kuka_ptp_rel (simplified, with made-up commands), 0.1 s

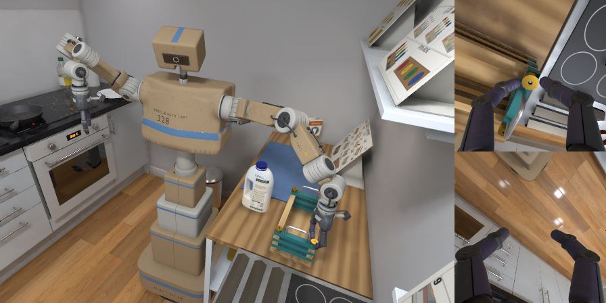R joints 151 45 -117 124 -84 43 123, 294 -311 331, 1 0 -100, 80 61 0, 62, tips 0 -40 146, 0 39 147. L joints -61 128 -1 51 -34 52 -56, 353 680 128, 0 0 -100, 94 35 0, 28, tips 0 22 145, 0 -22 146. Torso joints 535. Base. Camera 1076 544 837, -83 -24 -50, -32 94 7

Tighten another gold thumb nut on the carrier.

L: PTP_REL {A1 2.22, A2 0.44, A3 -1.36, A4 0.59, A5 -1.06, A6 0.69, A7 -0.66}
L: GRIP(31.0)
L: SET_index({index_x 0.0, index_y -1.5, index_z 0.0})
